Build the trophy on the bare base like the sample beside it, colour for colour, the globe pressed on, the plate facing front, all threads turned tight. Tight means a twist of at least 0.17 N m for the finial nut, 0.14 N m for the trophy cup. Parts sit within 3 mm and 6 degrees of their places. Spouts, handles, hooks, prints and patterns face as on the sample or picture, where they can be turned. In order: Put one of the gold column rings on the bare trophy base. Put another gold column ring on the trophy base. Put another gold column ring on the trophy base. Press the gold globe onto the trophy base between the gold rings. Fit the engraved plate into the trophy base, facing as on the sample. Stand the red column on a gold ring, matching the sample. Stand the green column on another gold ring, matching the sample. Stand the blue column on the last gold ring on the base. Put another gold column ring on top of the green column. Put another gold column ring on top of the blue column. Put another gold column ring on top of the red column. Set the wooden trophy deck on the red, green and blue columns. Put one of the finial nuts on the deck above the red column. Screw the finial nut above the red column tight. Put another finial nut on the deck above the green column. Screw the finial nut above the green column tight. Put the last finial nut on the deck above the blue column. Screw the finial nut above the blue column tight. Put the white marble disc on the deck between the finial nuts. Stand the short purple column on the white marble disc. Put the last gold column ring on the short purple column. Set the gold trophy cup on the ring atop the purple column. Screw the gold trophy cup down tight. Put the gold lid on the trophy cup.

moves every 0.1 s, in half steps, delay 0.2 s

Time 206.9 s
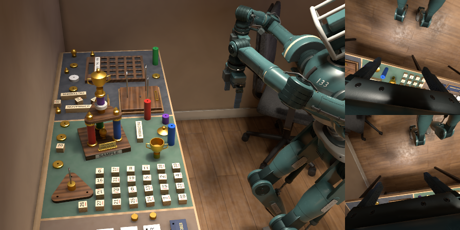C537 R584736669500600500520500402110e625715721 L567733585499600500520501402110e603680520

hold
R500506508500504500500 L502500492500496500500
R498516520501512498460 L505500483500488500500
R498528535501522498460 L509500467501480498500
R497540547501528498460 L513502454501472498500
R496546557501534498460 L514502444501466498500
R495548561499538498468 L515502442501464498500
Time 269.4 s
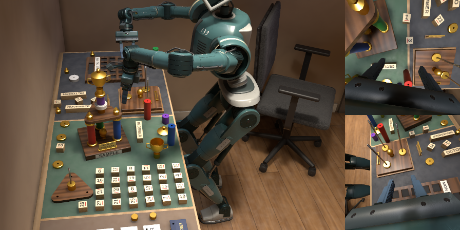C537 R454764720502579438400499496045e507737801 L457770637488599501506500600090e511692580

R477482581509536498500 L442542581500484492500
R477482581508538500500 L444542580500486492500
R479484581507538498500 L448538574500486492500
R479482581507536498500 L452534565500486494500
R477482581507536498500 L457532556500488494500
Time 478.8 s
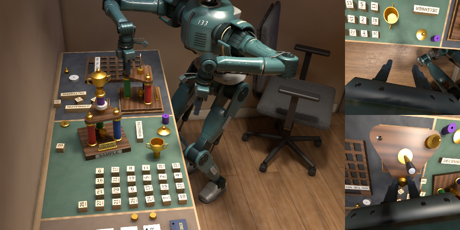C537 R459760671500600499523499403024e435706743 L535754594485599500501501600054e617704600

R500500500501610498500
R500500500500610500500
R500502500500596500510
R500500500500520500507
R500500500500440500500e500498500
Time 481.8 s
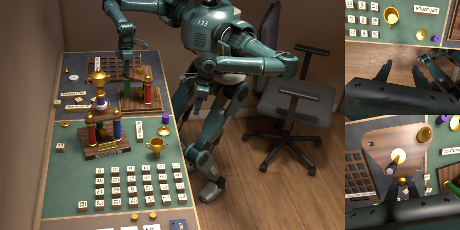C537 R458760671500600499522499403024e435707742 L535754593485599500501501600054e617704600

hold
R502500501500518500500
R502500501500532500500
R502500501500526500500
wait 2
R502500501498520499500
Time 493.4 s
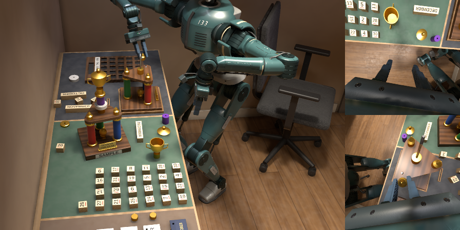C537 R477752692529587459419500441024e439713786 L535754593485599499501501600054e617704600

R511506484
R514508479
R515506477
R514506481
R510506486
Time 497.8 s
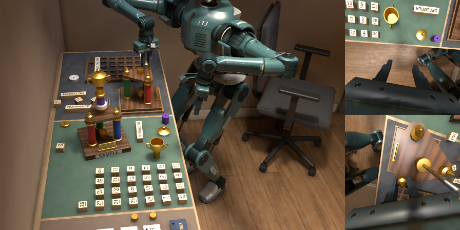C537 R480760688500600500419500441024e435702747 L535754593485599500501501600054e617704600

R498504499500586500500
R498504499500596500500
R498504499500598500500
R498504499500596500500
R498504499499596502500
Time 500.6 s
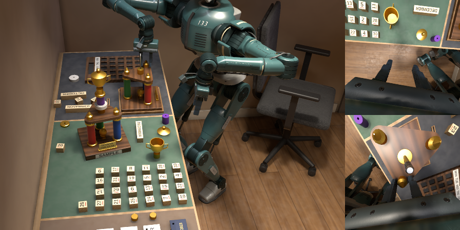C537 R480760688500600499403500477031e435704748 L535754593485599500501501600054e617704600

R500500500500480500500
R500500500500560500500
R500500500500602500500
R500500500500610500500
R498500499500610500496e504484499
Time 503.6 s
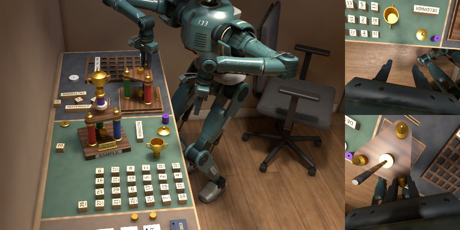C537 R480760688500600500438500578024e435700748 L535754594485599499501501600054e617704600

R498502499500522500507
R500500500500440500500
R500498500500398500500
R500500500500390500500
R500500500500390500500
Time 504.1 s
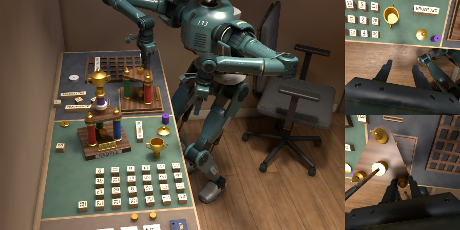C537 R480760688500600499436501577031e435700748 L535754593485599500501501600054e617704600

R500500500500390500500e498508501
R500500500500388500500
R500500500500390500500
R500500500500390500500
R500500500500406500489
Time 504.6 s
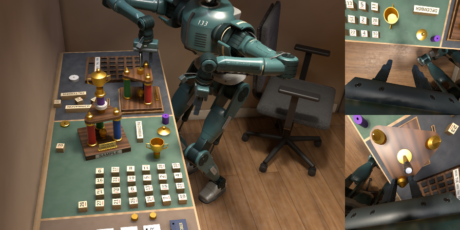C537 R480760688501600500403500476031e435704748 L535754593485599499501501600054e617704600

R500500500500480500500e499498502
R500500500500562500500
R500500500500602500500
R500502500500610500500
R500502500500610500496e501486502
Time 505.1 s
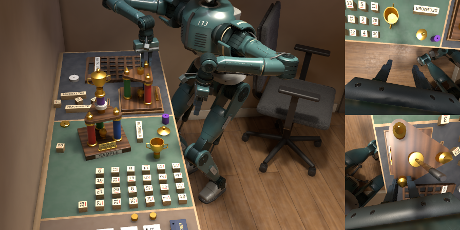C537 R480760688501600500401501489024e435704748 L535754593485599500501501600054e617704600

R498502499500610500500
R498502499500612500500
R498502499500612500500
R498502499500610500500e504482501
R498502499500602500500
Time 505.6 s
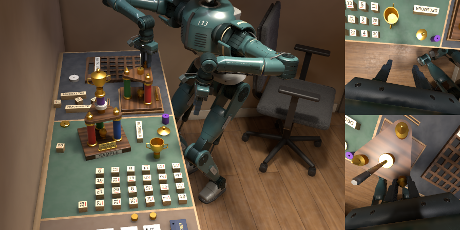C537 R480760688501600499438501578024e435701748 L535754594485599499501501600054e617704600

R498502499500566500500
hold
hold
hold
R498502499499454502510
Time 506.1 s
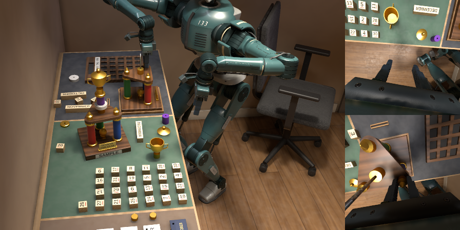C537 R480760688501600499482501598024e436699748 L535754593485599500501501600054e617704600

R498502499499410502507
R500500500500390500500
R500500500502390501500
R500500500500390500500e501508496
R500500500500390500500
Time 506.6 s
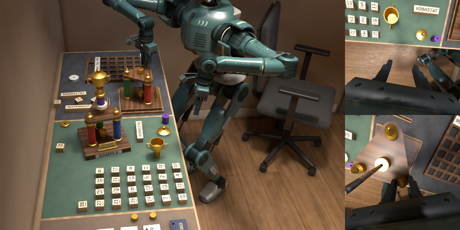C537 R480760687500600499421500562031e435702748 L535754593485599500501501600054e617704600

R500500500500390500500
R500500500500390500500
R500500500500390500500
R500500500500404500489e501504498
R500500500500480500500
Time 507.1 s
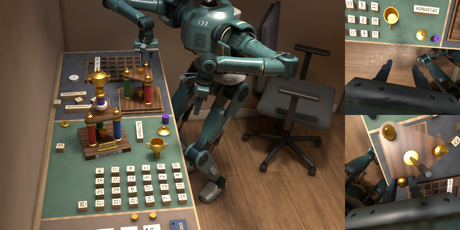C537 R480760688500600499406500466031e435705748 L535754593485599500501501600054e617704600

R500500500500562500500
R500500500500602500500
R500500500500610500500
R500500500500610500495e501486502
R498500499500610500500
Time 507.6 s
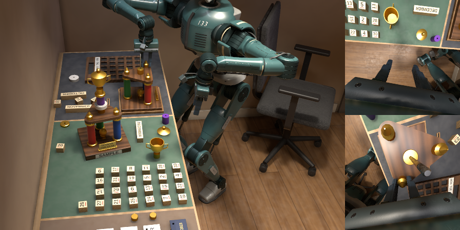C537 R480760688501600500400501509024e435704748 L535754593485599499501501600054e617704600

R498500499500610500500
R498500499500610500500
R498500499500608500500e504484499
R498500499500594500510
R498500499500522500507
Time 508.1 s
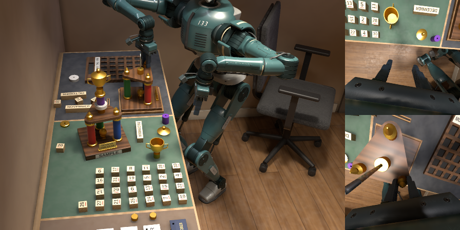C537 R480760688501600500454501589024e436700748 L535754593485599500501501600054e617704600

R498500499500440500500
R500500500500398500500
R502500501500390500500
R500500500500392500500e498506501
R500500500500388500500
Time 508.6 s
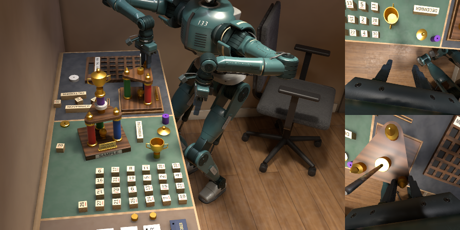C537 R480760687501600500416501554031e435702748 L535754593485599500501501600054e617704600

R500500500500388500500
R500500500500390500500
R500500500500390500500
R500500500500404500489
R500500500500478500500e499498502
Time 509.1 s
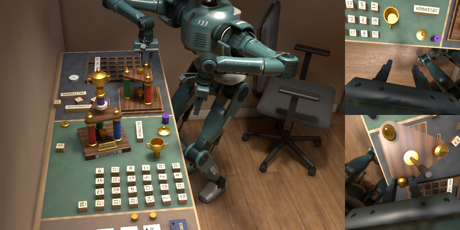C537 R480760688500600500406500467031e435705747 L535754593485599500501501600054e617704600

R500500500500560500500
R500500500500602500500
R500500500500612500500
R500500500500610500496e504482499
R500500500500612500500
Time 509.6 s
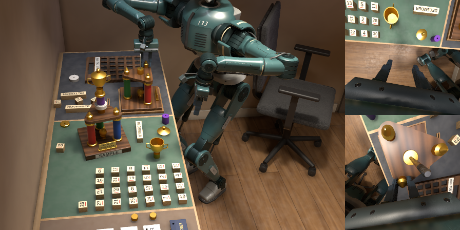C537 R480760687501600500400501508024e435704747 L535754593485599500501501600054e617704600

R500500500500610500500
R500500500500608500500
R500500500500610500500
R500500500500598500510e504484499
R500500500500520500507
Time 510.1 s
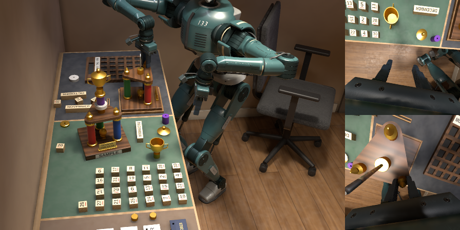C537 R480760687501600500463501593024e435700748 L535754593485599499501501600054e617704600

R500500500500438500500
R500500500500398500500
R500500500500392500500
R500500500500390500500
R500502500500390500500e498508499
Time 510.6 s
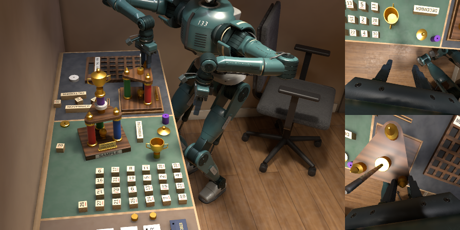C537 R480760687501600500422501562031e435702748 L535754593485599500501501600054e617704600

R500500500500390500500
R500500500499390502500
R500500500500390500500
R500500500500404500489
R500500500500478500500
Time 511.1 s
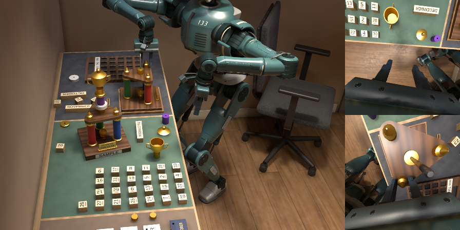C537 R480760688500600500406500467031e435705747 L535754593485599500501501600054e617704600

R500502500500562500500e502488501
R500500500500602500500
R500500500500610500500
R500500500500610500500
R500502500500612500500e501486502
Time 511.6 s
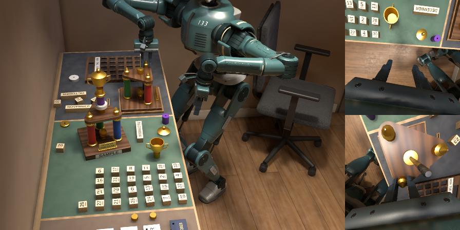C537 R480760687500600500400500508024e435703747 L535754593485599500501501600054e617704600

R500500500500610500500
R500500500500608500500
R500500500498608499500
R500502500498602499500
R500500500500566500500e502488501
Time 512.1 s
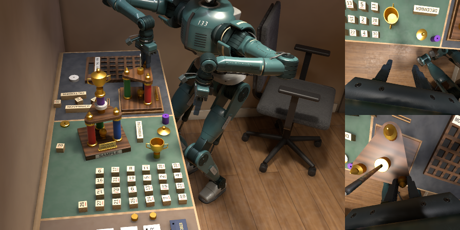C537 R480760687500600500454501589024e435700748 L535754593485599500501501600054e617704600

R500500500500526500500
hold
hold
R500500500500454500510
R500500500500410500507
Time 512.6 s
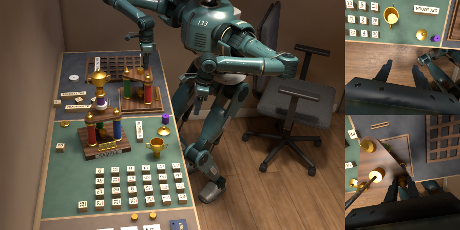C537 R480760687500600499478501598026e436699748 L535754593485599499501501600054e617704600

R500500500500392500500
R500502500500392500500
R500500500500392500500e501506498
R500500500502390501500
R500498500500388500500
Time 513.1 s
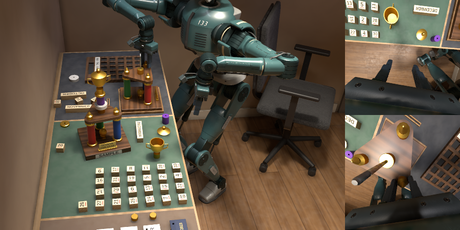C537 R480760688501600499411501545031e435702748 L535754593485599500501501600054e617704600

R500500500500390500500
R500500500500390500500
R502500499500404500489
R501500498500480500500e500496500
R499502502500562500500
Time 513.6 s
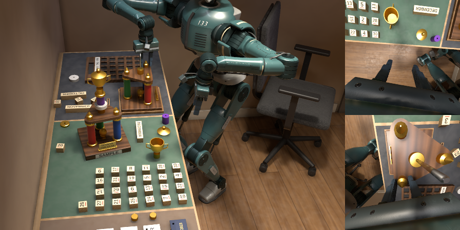C537 R480760687500600499413500451031e435706747 L535754593485599500501501600054e617704600

R499500502500602500500
R499500502500608500500
R499500502500612500500
R499500502500610500500e504484499
R499500502500610500500
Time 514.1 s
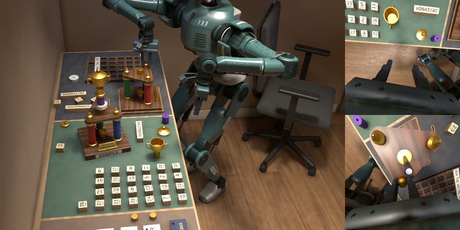C537 R480760687500600499404500528024e435703748 L535754593485599500501501600054e617704600

R499500502500610500500
R502500501500612500500
R502500501500596500510e502486501
R502500501500520500507
R500500500500440500500
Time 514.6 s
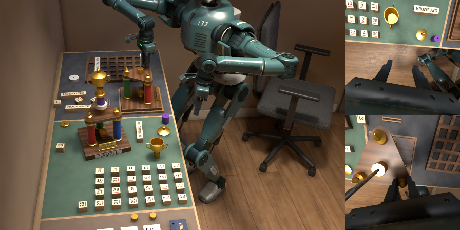C537 R480760688500600500469500595028e436700748 L535754593485599500501501600054e617704600

R500500500500398500500
R500502500500390500500e498510501
R500500500500390500500
R500500500500388500500
R498500499500390500500
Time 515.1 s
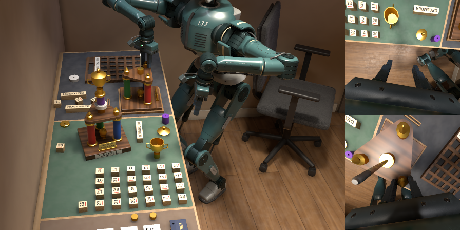C537 R480760688500600499410500544031e435702748 L535754593485599500501501600054e617704600

R500500500500392500500
R500500500500392500500e501504498
R500500500500406500489
R500500500500478500500
R500500500500560500500
